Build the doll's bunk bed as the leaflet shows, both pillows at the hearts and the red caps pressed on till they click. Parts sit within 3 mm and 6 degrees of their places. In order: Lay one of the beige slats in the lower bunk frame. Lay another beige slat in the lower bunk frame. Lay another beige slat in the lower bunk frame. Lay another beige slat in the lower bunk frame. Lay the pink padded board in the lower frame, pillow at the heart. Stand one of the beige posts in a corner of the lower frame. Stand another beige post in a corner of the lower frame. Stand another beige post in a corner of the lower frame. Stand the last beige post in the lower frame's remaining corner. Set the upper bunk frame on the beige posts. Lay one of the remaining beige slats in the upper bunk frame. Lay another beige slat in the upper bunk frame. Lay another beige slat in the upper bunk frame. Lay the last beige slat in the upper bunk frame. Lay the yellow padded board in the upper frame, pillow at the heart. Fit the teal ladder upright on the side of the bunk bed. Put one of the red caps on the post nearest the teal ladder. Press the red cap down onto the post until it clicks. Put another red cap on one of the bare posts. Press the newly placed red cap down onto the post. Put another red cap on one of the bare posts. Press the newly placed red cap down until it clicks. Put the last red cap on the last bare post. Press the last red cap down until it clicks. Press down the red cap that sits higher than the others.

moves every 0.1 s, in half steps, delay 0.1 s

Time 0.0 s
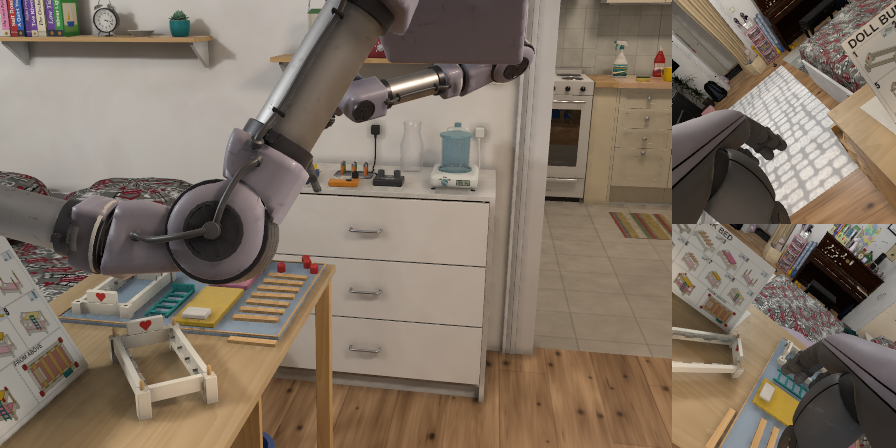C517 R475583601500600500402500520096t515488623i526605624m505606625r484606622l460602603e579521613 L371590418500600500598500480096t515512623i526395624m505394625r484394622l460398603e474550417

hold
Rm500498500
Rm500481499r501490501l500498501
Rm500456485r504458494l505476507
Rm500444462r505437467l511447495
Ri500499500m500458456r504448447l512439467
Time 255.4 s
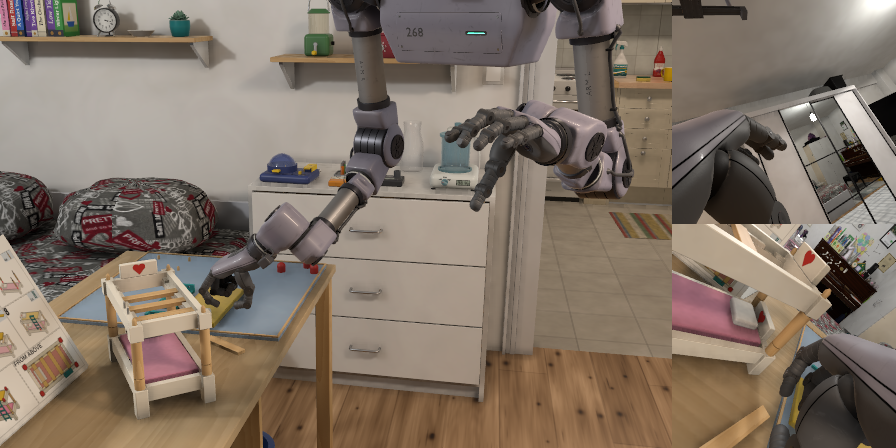C517 R439648607490599507402489518015t516526608i523567610m505543574r489540566l473538560e515572660 L540549487434554448530583548096t515512623i526395624m505394625r484394622l460398603e614573592

B475443519
B478450517
B482458514
B486467511
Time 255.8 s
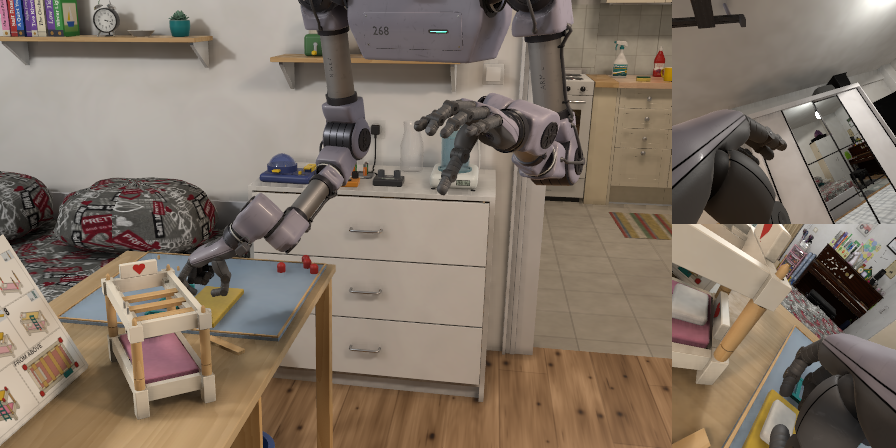C517 R426648622489599506402489513015t516526608i523568610m505543574r489540566l473538560e500572677 L533550507436554445527583549096t515512623i526395624m505394625r484394622l460398603e603573615

B490479507
B494492504
hold
hold
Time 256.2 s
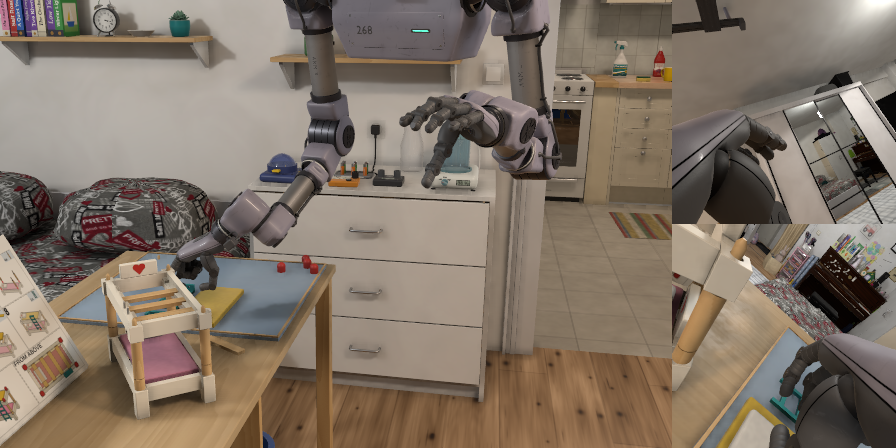C517 R421648627489599506401489511015t516526608i523568610m505543574r489540566l473538560e497572682 L531550514437554444526583550096t515512623i526395624m505394625r484394622l460398603e600573621

hold
hold
hold
hold
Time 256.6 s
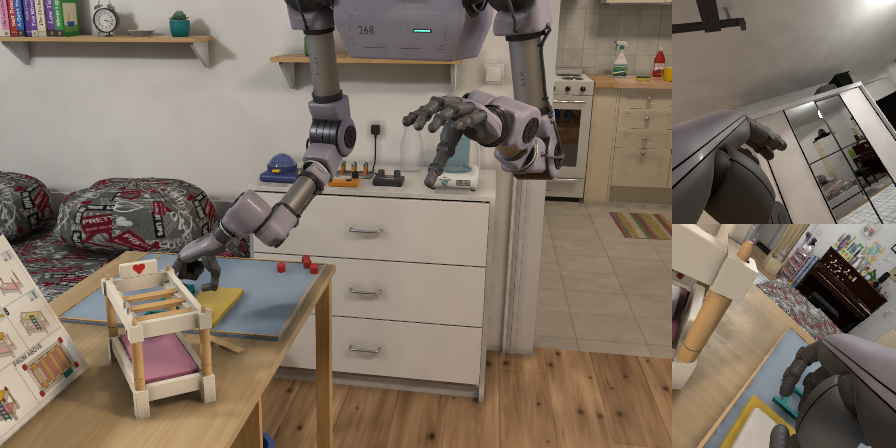C517 R422648626489599506401489511015t516526608i523568610m505543574r489540566l473538560e497572682 L531549513437554444526583550096t515512623i526395624m505394625r484394622l460398603e600573620

hold
R509508487499492497500
R521516473502482494500
R529522464501472491500
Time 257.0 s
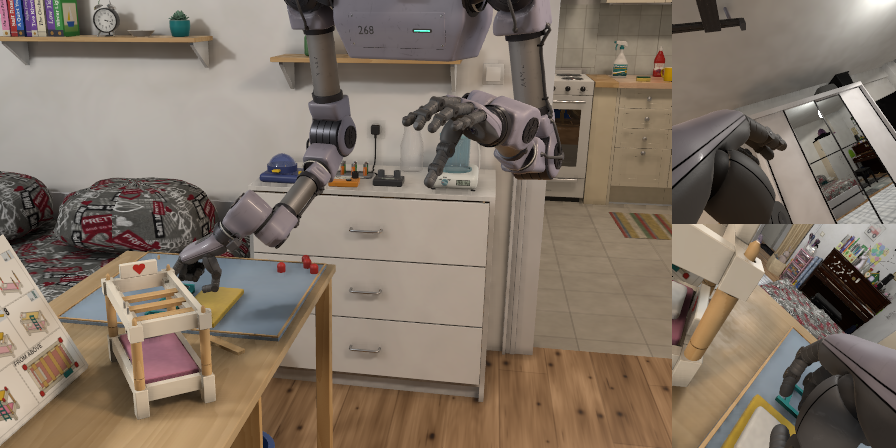C517 R423649625491599505401490508015t516526608i523568610m505543574r489540566l473538560e497572682 L531549513437554444526583550096t515512623i526395624m505394625r484394622l460398603e600573620

R531520468499466490500
R535510490499462490500
R539498507500460493500
R538498494499462494500
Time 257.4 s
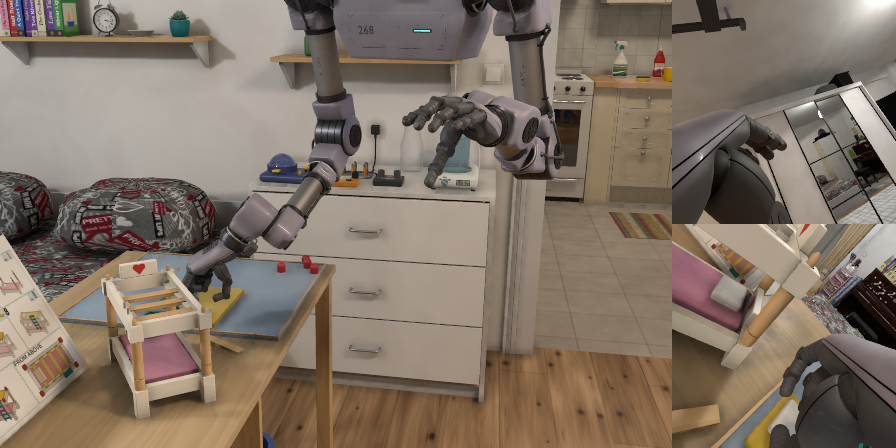C517 R430652620496600505402497483015t516526608i523568610m505543574r489540566l473538560e500572681 L531549513437554444526583550096t515512623i526395624m505394625r484394622l460398603e600573621

R528504461497464493500
R522512428497462493500
R519518417496462495500
R522526431497464498500
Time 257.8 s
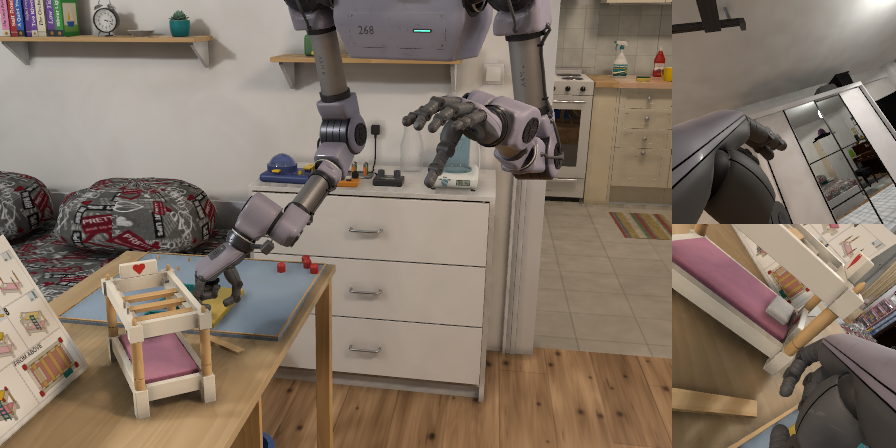C517 R436653611499600503410500457015t516526608i523568610m505543574r489540566l473538560e503571681 L531549513437554444526583550096t515512623i526395624m505394625r484394622l460398603e600573621

R524534449497466498500
R522542471497474498500
R514542483497482498500
R507528493
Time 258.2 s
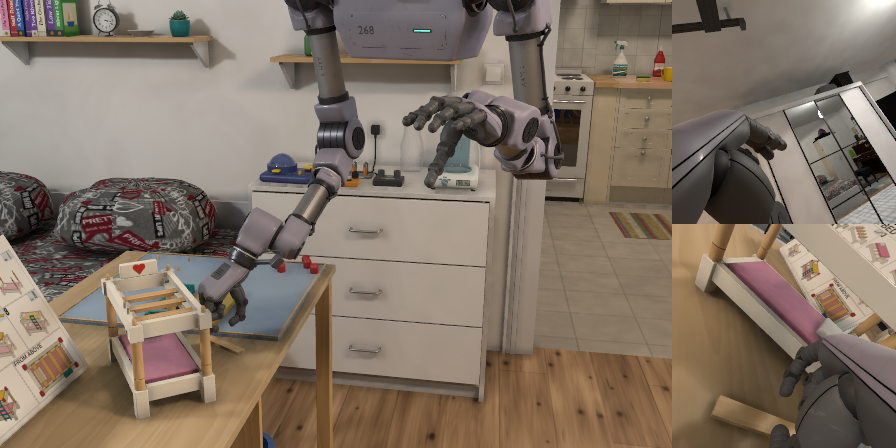C517 R441662601500600501422500438015t516526608i523568610m505543574r489540566l473538560e501573673 L531549513437554444526583550096t515512623i526395624m505394625r484394622l460398603e600573621

hold
R500502500
hold
hold
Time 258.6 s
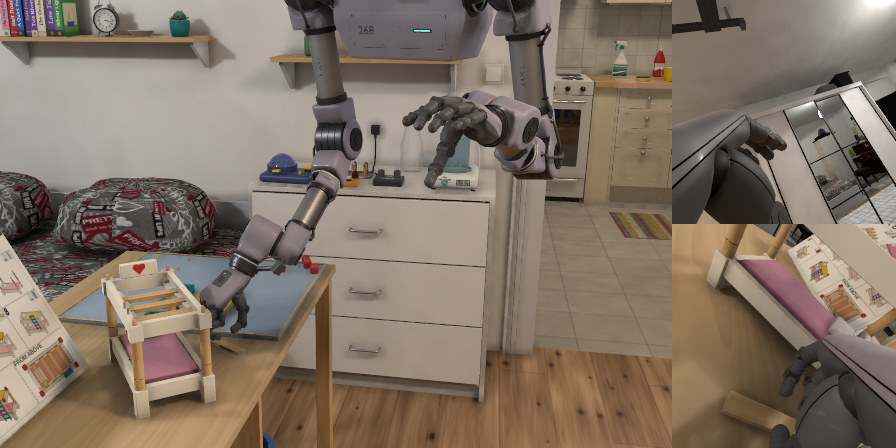C517 R441663601500600500422500437015t516526608i523568610m505543574r489540566l473538560e500573673 L531549513437554444526583550096t515512623i526395624m505394625r484394622l460398603e600573621

hold
hold
R500518500
R500534500
R500534500499498502500
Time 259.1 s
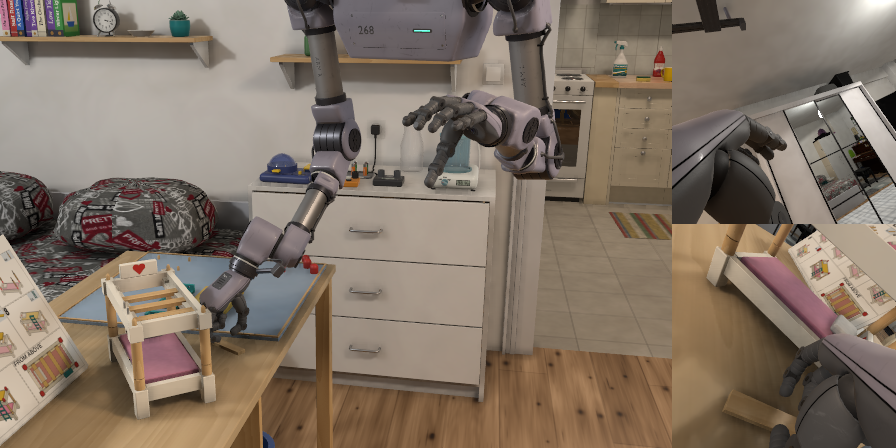C517 R441666601500600500422500437015t516526608i523568610m505543574r489540566l473538560e498574671 L531549513437554444526583550096t515512623i526395624m505394625r484394622l460398603e600573621

R502526501
hold
R500506500
R500502500
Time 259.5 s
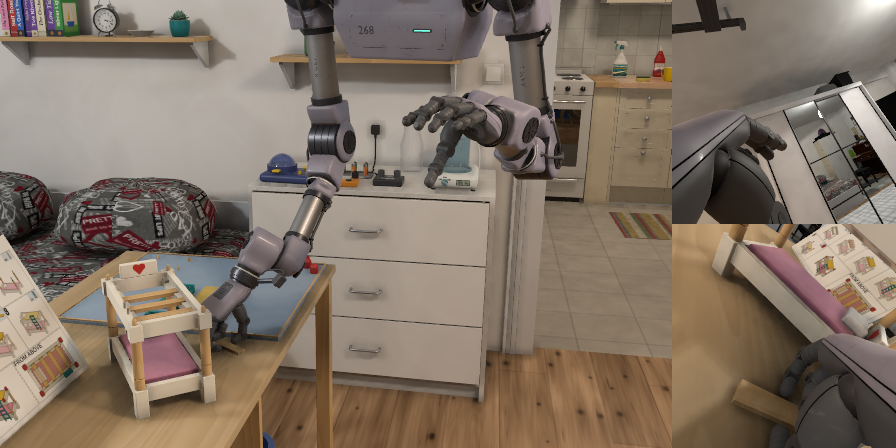C517 R441670601499600500423499436015t516526608i523567609m505543574r489540566l473538560e496574671 L531549513437554444526583550096t515512623i526395624m505394625r484394622l460398603e600573621

hold
Rt500502500i500499500
Rt500505500i500495500
hold
Ri500495500
Ri500495500
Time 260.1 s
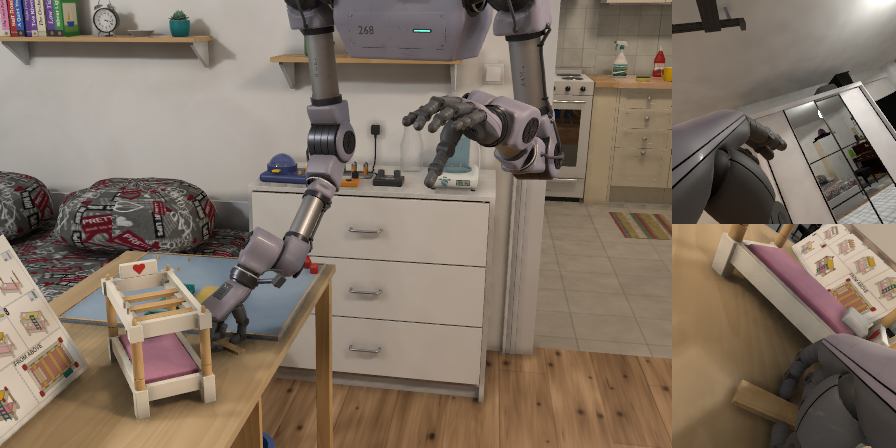C517 R441670601499600500423499436009t516530608i522563609m505543574r489540566l473538560e496574671 L531549513437554444526583550096t515512623i526395624m505394625r484394622l460398603e600573620

Rt500497500i500500501
Rt500500499i500498499m500500499r500500499l500500499
Rt501502499i500498498m500500497r500500497l500500497
hold
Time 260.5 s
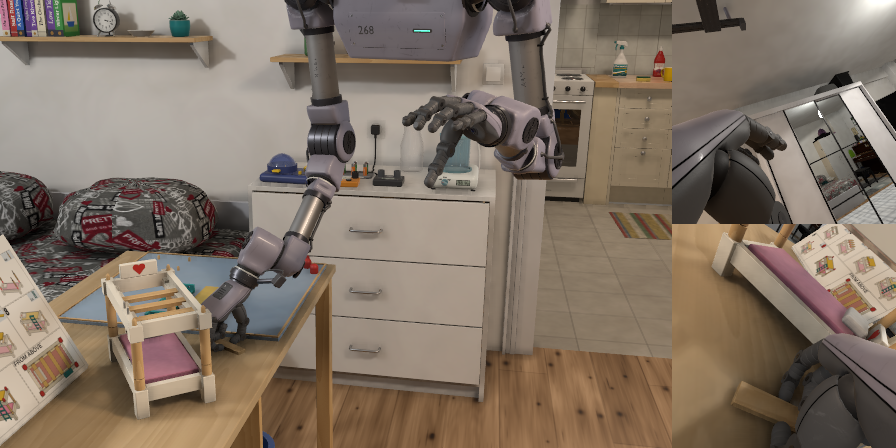C517 R441670601499600500423499436008t516529608i522561609m505543573r489540565l473538559e496574671 L531549513437554444526583550096t515512623i526395624m505394625r484394622l460398603e600573620

Rt500504500i499496499m500500497r500500497
Rm500500497r500500497l500500498
Rm500500497l500500498
Ri500496499m500500497r500500497l500500498
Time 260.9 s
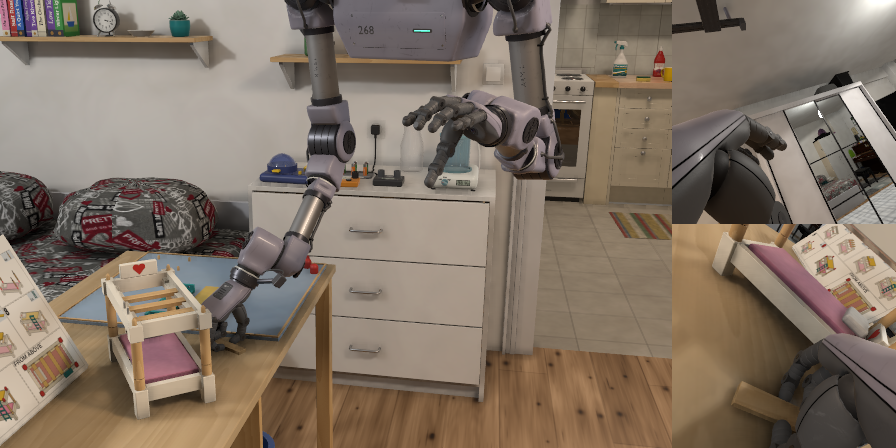C517 R441670601499600500423499436007t515530608i522560609m505543569r489540561l473538556e496574671 L531549513437554444526583550096t515512623i526395624m505394625r484394622l460398603e600573620

R500500500t501504499m500500497r500501497l500500498
R500492500m500500497l500501498
R500480500
R498460499m500501498r500501499l500501499
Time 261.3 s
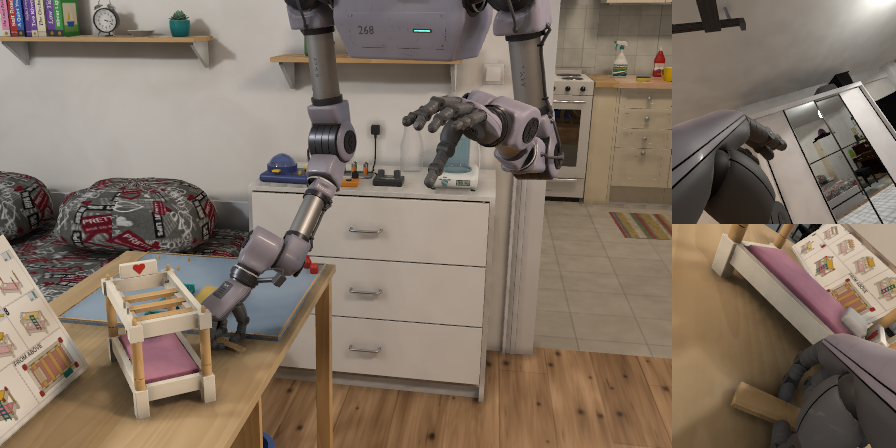C517 R441669601499600500423499436007t515530608i522560610m505544566r488541558l473538554e497574671 L531549513437554444526583550096t515512623i526395624m505394625r484394622l460398603e600573620

R495442497500498500500
R492420494500492500500
R488402489499486502500
R484392487498482503500
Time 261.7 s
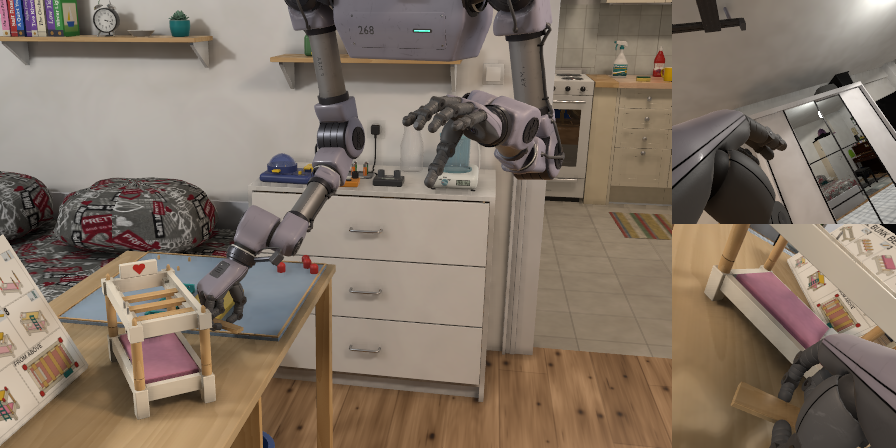C517 R440655600499600499425499434008t515530608i522560610m505545564r488542557l473539553e502573675 L531549513437554444526583550096t515512623i526395624m505394625r484394622l460398603e600573620

R483388486499482504500
R483386486501482503500
R483386486499482502500
R480388487499480502500
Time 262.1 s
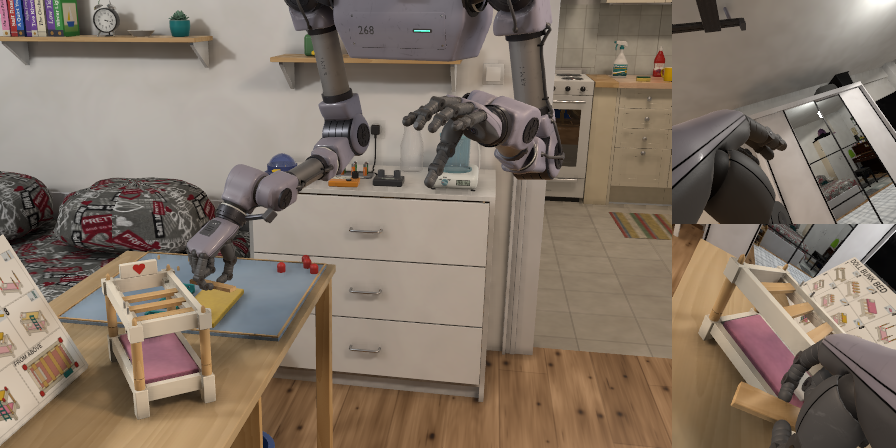C517 R437629597497600497435496424008t515530608i522560610m505545564r488542557l473539553e504572679 L531549513437554444526583550096t515512623i526395624m505394625r484394622l460398603e600573620

R477390484499476502500
R471414478498470503500
R466442475497464505500
R463474473497460505500
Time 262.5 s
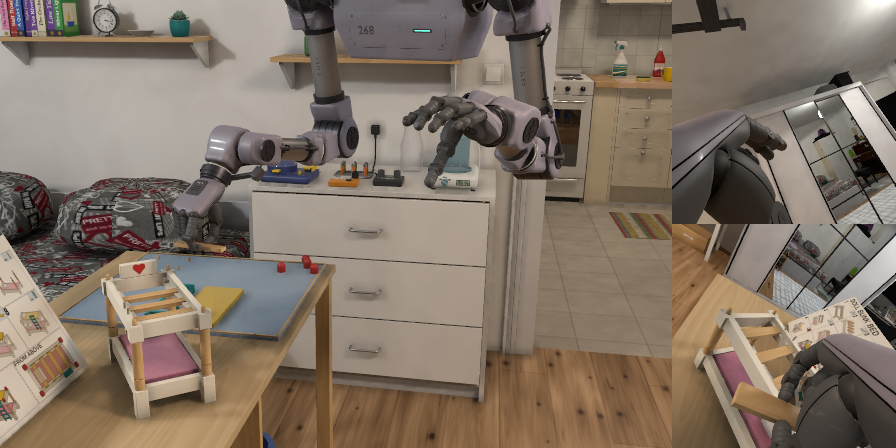C517 R431611592495600495453493412008t515530608i522560610m505545564r488542557l473539553e494573679 L531549513437554444526583550096t515512623i526395624m505394625r484394622l460398603e600573620

R461496472497460505500
R463510473497462505500
R463518473497462505500
R464524474497464505500
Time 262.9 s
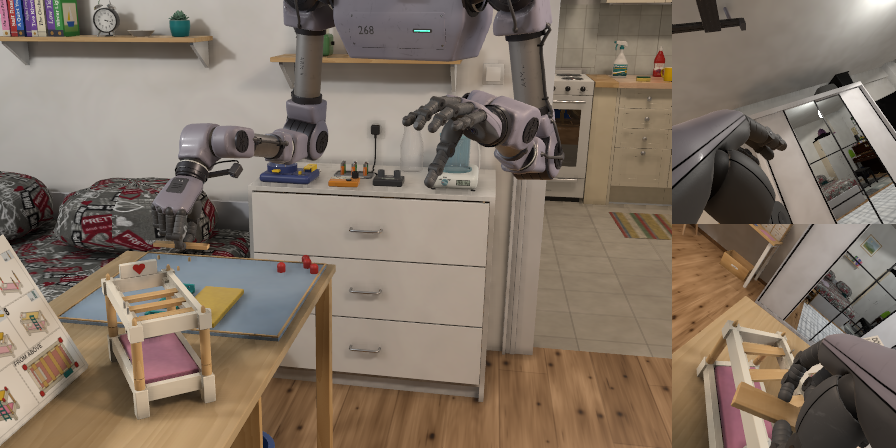C517 R424612587493599491480490403008t515530608i522560610m505545564r488542557l473539553e477573680 L531549513437554444526583550096t515512623i526395624m505394625r484394622l460398603e600573620

R463526476497464505500
R463526476497464505500
R463528476497462505500
R466526475497464505500
